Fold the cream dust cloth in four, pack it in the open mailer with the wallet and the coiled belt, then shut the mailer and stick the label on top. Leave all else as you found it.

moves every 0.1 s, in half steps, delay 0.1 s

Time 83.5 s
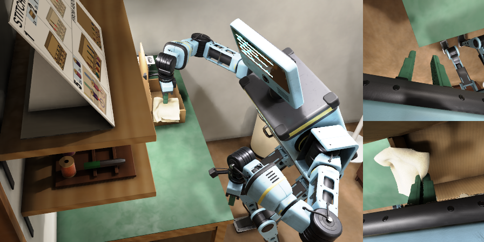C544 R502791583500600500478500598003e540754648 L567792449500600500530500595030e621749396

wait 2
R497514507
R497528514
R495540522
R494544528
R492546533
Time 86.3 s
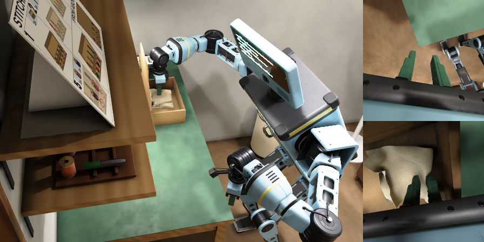C544 R493811624500600500479500598021e559759664 L567792449500600500530500595030e621749396

R500496500
R501482497
R499466491e493488497
R496464463
R494468430
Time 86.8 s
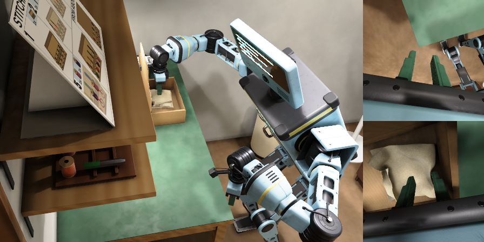C544 R493808623500600500479500598032e558758664 L567792449500600500530500595030e621749396

R504482405
R515492396499500498500
R522498392
R525500392e456498457
R525500404
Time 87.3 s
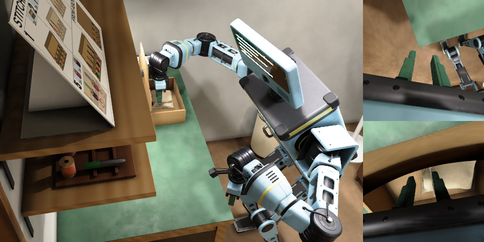C544 R495803599500600500479500598032e547758655 L567792449500600500530500595030e621749396

R522500418
R518502430
R515500437499500498500
R515500434
R519500425
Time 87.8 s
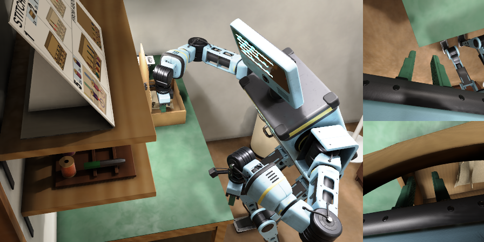C544 R500803577500600501479499598032e537758644 L567792449500600500530500595030e621749396

R520500419e468496445
R518500420
R519500422
R519500422
R519500422
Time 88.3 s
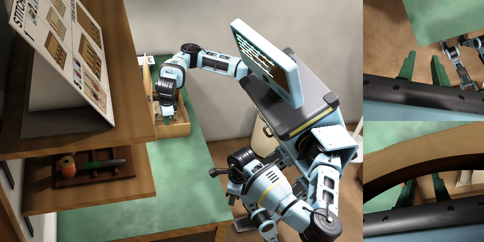C544 R504803556500600501479499598032e529759629 L567792449500600500530500595030e621749396

R519500422
R519500425e482496433
R515500434e486494440
R510492459
R504482483499500498500
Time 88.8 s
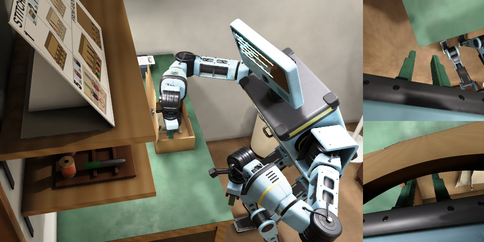C544 R509803536500600501479499598032e523758611 L567792449500600500530500595030e621749396

R499458506
R498438520500498500500
R510432543500490500500
R526442564500480500500
R541460585498472501500
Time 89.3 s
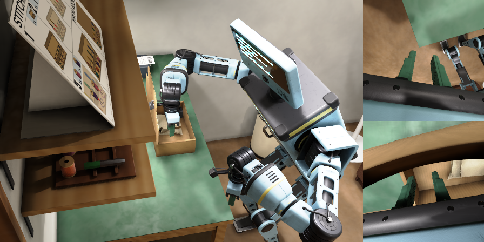C544 R510791538501600501476500597032e523753613 L567792449500600500530500595030e621749396

R554478601500466500500e534490599
R560488607500462500500
R560488607500462500500
R557490606502462499500
R557490606502462499500
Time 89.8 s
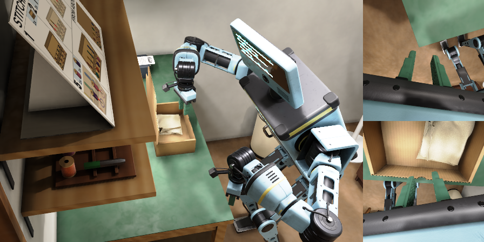C544 R524784564500600500447500585032e534752638 L567792449500600500530500595030e621749396

R560490607500462500500
R558488603500464500500
R548490588502468499500
R536494565502476499500
R520498535502488499500
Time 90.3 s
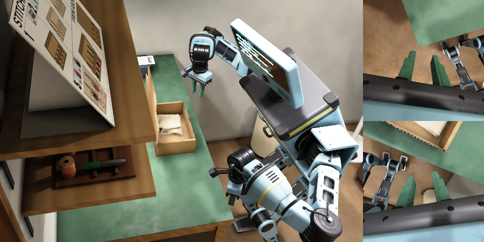C544 R540781591500600500423500563032e556752662 L567792449500600500530500595030e621749396

hold
hold
hold
hold
B500497503
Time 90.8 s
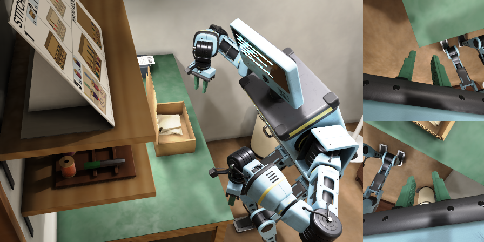C544 R542781595500600500419500559032e561752665 L567792449500600500530500595030e621749396

B500492508
B500487513
B500482518
R499500503 B501477523
B501473528
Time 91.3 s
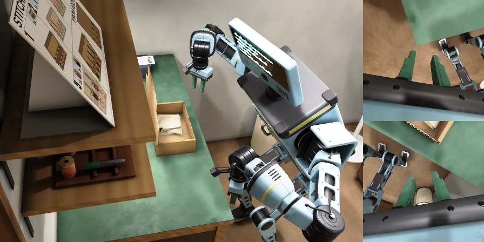C544 R539781596500600500417500556032e554752667 L568792451500600500527500596030e624749400

B501469532
B501467534
B501465536
B501464537
B501463538
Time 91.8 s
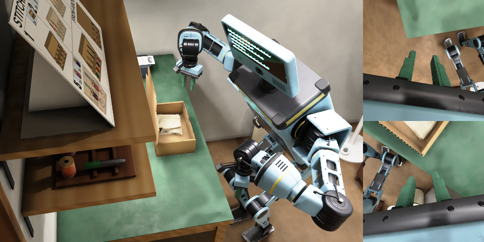C544 R526781599500600500411500546032e534752671 L573792458500600500515500599030e635749414

B501464537
B501465536
B501467534
B501470531
B501474527
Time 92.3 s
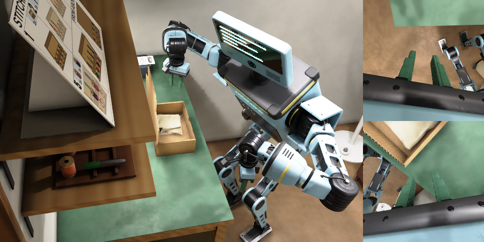C544 R512781600500600500406500533032e510752672 L578792467500600500501500600030e645749432

B501478523
B500483518
B500488513
B500493507
hold
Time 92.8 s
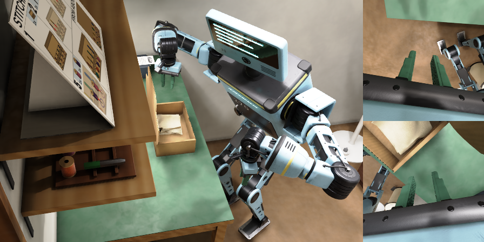C544 R504781599500600500403500526032e496752671 L580792473500600500493500600030e650749443

hold
hold
hold
hold
R487498525498496501540
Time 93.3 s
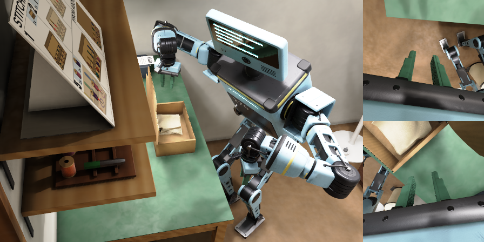C544 R504781599500600500403500525032e495752671 L580792473500600500493500600030e650749443

R472494553496492500540
R457492579494488499540
R445492589493486500540
R423498577494488501537
R404506553495488503500
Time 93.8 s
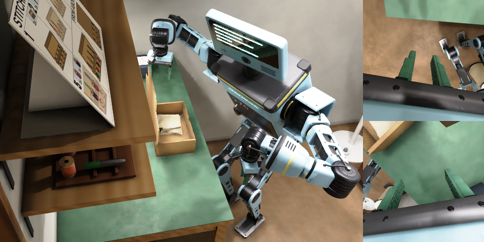C544 R493780616501600495401502516086e510752687 L580792473500600500493500600030e650749443

R392514523498492504500
R387518500499494506500
R385520482
R386518472499498503500
R388518464499498503500
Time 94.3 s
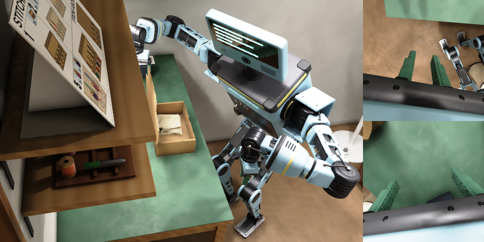C544 R464783620500600493401501510102e508752685 L580792473500600500493500600030e650749443

R389518459500496504500
R392518452e438508423
R393518449501498502500e441504414
R392516448499498503500e442502404
R396518447499496503500e452504400
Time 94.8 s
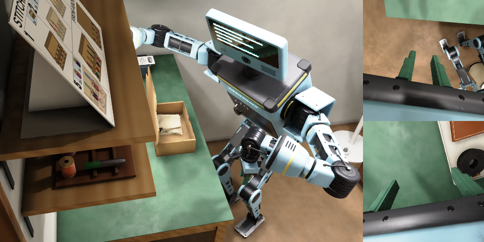C544 R435788610500600493400500508102e491755666 L580792473501600500493500600030e650749443

R405516451e457498397
R417518455501498502500e467494398
R426520461e475492400
R437524464502498503500
R446528470
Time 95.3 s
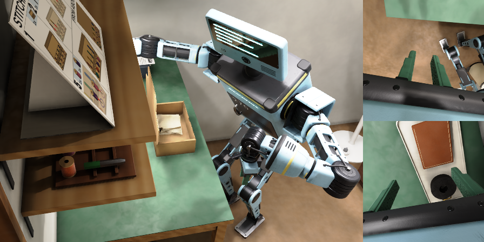C544 R412792600500600492400500506102e480754640 L580792473500600500493500600030e650749443

R459540476
R475554483
R488556489
R496546493
R498530497
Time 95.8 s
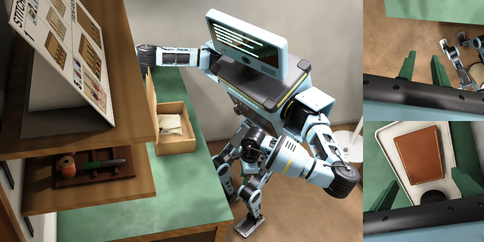C544 R404805596499600493400499505102e479756622 L580792473501600500493500600030e650749443

hold
R501502497
hold
hold
R499506498500498500500
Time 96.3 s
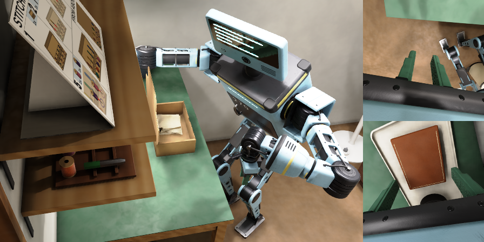C544 R404807595498600493400499505102e479758622 L580792473500600500493500600030e650749443

R500514493500496500500
R501524490
R500530493500498500500
R501530497
R500524500
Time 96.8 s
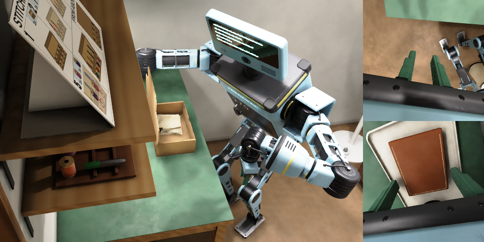C544 R404813594499600493400499503102e479760620 L580792473500600500493500600030e650749443

R500516500
hold
hold
R497506499
R497504499
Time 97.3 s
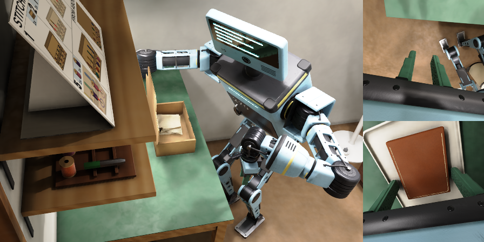C544 R404815594499600493400499502101e479761619 L580792473500600500493500600030e650749443

hold
hold
R500504500499500503472
hold
R497504499
hold
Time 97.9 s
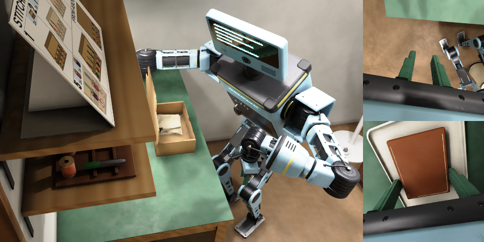C544 R404815594499600492400499502085e479762621 L580792473500600500493500600030e650749443

hold
R497502499
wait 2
R500486500
R497468499
R498440501
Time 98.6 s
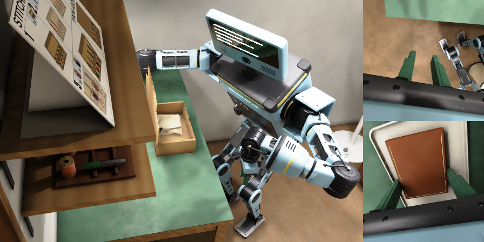C544 R404814593498600493400498502085e479761622 L580792473500600500493500600030e650749443

R502420499
R516426507
R530442514
R537452522499502498500
R547458522
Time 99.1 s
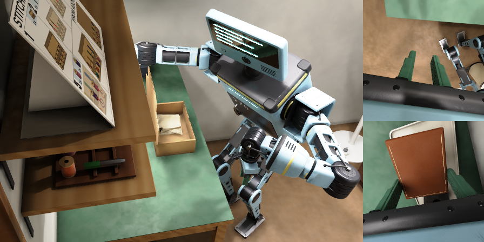C544 R407797595497600493400498502085e479755629 L580792473500600500493500600030e650749443

R563466529
R573474537499502498500e524504598
R585476541e533500602
R598476547501504497500e541496604
R606476552
